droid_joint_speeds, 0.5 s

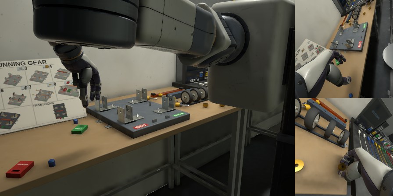R joints 65 118 -103 133 29 -36 74, 300 -496 838, 0 0 -100, 92 -40 0, 23, tips 15 26 125, 24 65 126, 6 63 126, -10 40 66, -22 39 60. L joints 58 105 -56 127 120 -56 -37, 363 348 1001, 0 -1 -100, -58 82 -1, 54, tips 15 -12 124, 24 -82 126, 6 -81 126, -10 -41 66, -21 -39 59. Torso joints 657. Base. Camera -186 694 1164, 66 -71 -25, -73 -68 -2

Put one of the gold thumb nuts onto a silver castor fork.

[-0.04, 0.04, 0.10, 0.03, 0.10, -0.01, -0.06, 0.94, 0.002, 0.031, -0.008, -0.001, -0.015, -0.003, -0.001, -0.006, -0.004, 0.000, 0.000, -0.008, 0.002, 0.002, -0.005, 0.00, 0.00, 0.00, 0.00, 0.00, 0.00, 0.00, 0.43, 0.000, 0.000, 0.000, 0.000, 0.000, 0.000, 0.000, 0.000, 0.000, 0.000, 0.000, 0.000, 0.000, 0.000, 0.000, 0.000, 0.000, 0.000, 0.000]
